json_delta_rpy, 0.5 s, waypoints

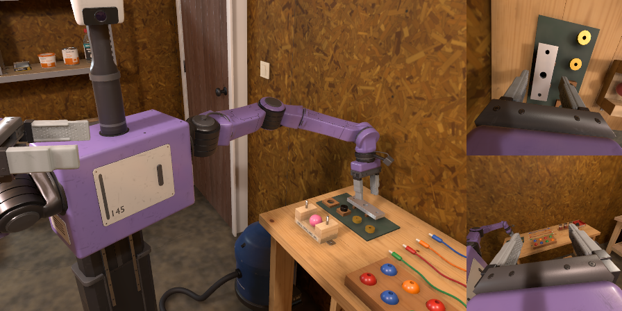R 368 -204 571, 52 85 -7, 86 -52 4, 94. L 350 751 78, 21 -7 -98, -30 -95 0, 62. Base. Camera 841 -365 757, -66 63 -42, 70 72 -2

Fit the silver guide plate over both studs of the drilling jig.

{"right": {"position": {"x": 0.1, "y": 0.0, "z": -0.1}}, "left": {"position": {"x": 1.1, "y": 1.7, "z": -51.2}, "rotation": {"roll": 0.5, "pitch": -0.2, "yaw": 0.1}}}
